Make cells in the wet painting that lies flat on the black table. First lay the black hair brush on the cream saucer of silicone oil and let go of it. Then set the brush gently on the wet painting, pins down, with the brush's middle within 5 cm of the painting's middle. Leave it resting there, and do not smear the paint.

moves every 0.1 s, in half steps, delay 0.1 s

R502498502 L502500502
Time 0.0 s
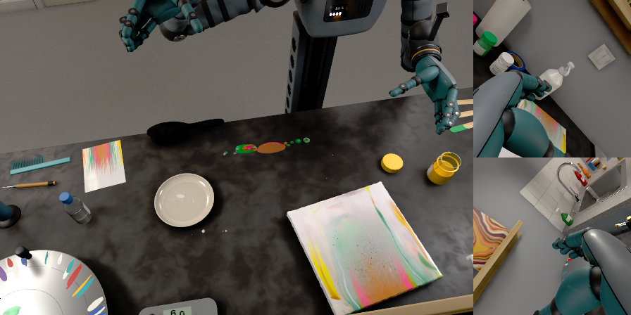C556 R465591376516511402401498484096t515488623i521606624m504606625r487607622l472604602e454641450 L589644376431512428428491568096t515512623i521394624m504394625r487393622l472396602e626689464

R496510504t500505501i500495501m500495500r500495500l500497502
R488530506
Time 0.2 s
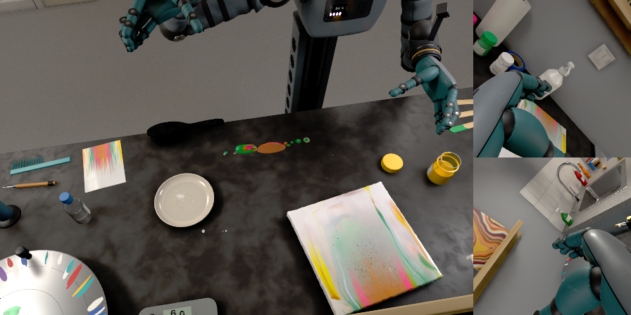C556 R465591375516512402401498484096t515488623i521605624m504606625r487606622l472604602e454641450 L589644376431512428428491568096t515512623i521394624m504394625r487393622l472396602e626689464

R478550506t500504501i500495501m500495500r500495500l500497502
R472566506t500505500i500495500m500495500r500495500l500496502
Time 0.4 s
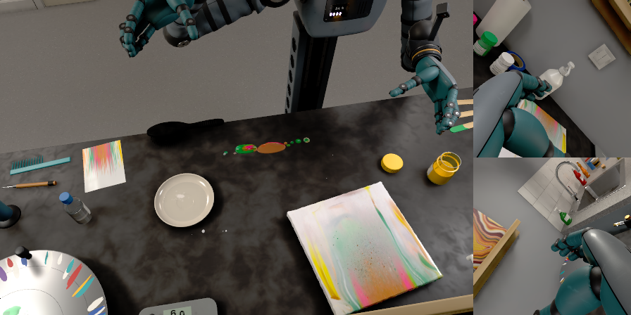C556 R463595376516511402401498484093t515493624i521601625m504602625r488602622l472602604e455646450 L589644376431512428427491568096t515512623i521394624m504394625r487393622l472396602e626689464

R468576510502504500500m500495500
R468582514504510498500t500511502i500496501m500498500r500497500l500497501e544578538
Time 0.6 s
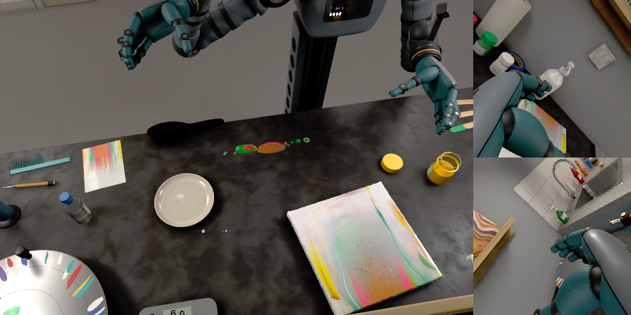C556 R460603376516512402401498484087t515495624i521597626m504599625r488599622l472599605e459656452 L589644376431512428428491568096t515512623i521394624m504394625r487393622l472396602e626689464

R474580516508516496500t500501500i500500499m500498500l500501500e536556538
R480570516512524492500i500501500m500499500l500499500e520530524
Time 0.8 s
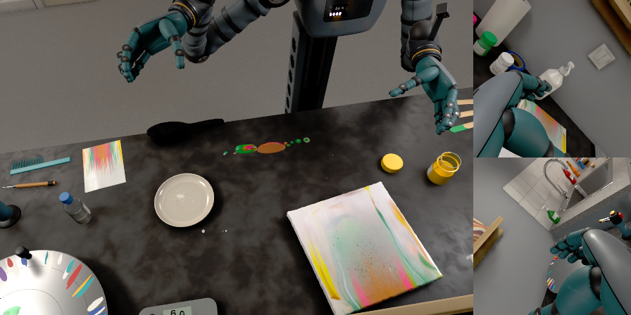C556 R456613378511514402401499489081t515500625i521596626m504597625r488597622l472597606e464665456 L589644376431512429428491568096t515512623i521394624m504394625r487393622l472396602e626689464

R484560516514528492500i500501499l501499501
R488554516516530492500
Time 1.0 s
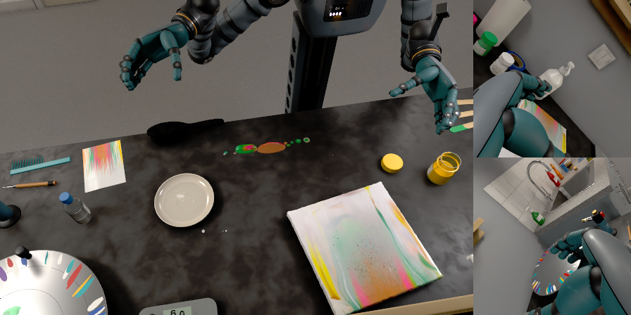C556 R453621379502518402400503499083t515498625i521597625m504597625r488597622l472597606e467669459 L589644376431512428427491568096t515512623i521394624m504394625r487393622l472396602e626689464

R492550516516530490500
R492546516516530490500
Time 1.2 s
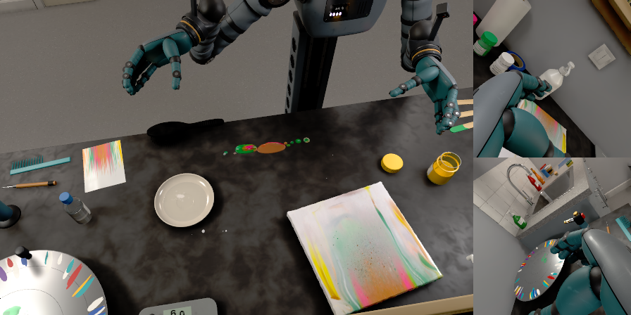C556 R452627381491524403401506511083t515497624i521596625m504596625r488597622l473597606e468670460 L589644376431512428427491568096t515512623i521394624m504394625r487393622l472396602e626689464

R494544518516530492500l500501500
R496544518516530492500e488484492
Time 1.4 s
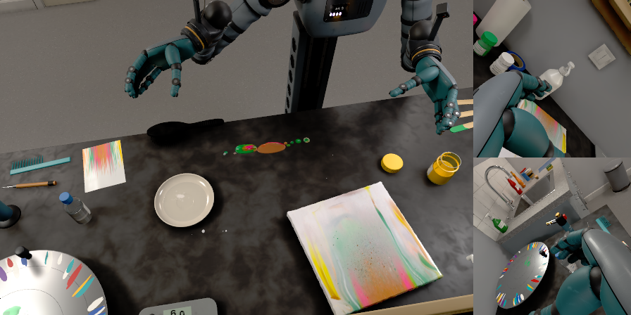C556 R450632383481531407403508522083t515497624i521596625m504596625r488597622l473597606e467669459 L589644376431512428427491568096t515512623i521394624m504394625r487393622l472396602e626689464

R498536518514526492500e488482490
R500526514510520494500
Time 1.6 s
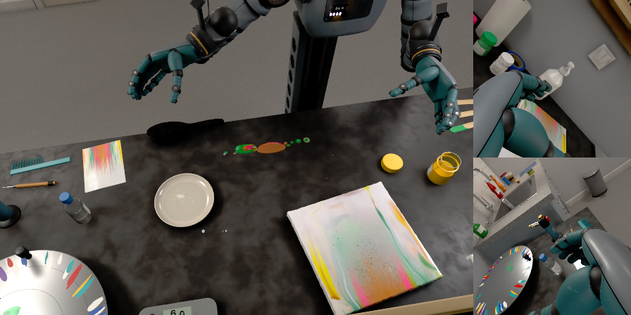C556 R449637385472537411406509534083t515497624i521596625m504596625r488597622l473597606e466668458 L589644376431512428427491568096t515512623i521394624m504394625r487393622l472396602e626689464

R494518514506516496500e532530468
R496516514506516496500e596578429
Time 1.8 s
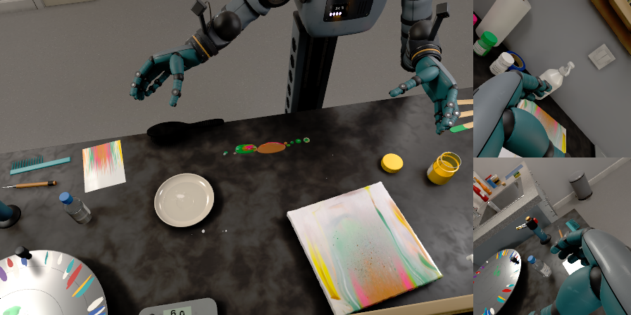C556 R449640386466540415409510541083t515497624i521596625m504596625r488597622l473596606e466667457 L589644376431512428427491568096t515512623i521394624m504394625r487393622l472396602e626689464

R506526514512518494500e613572417
R510532516516524492500e596544435
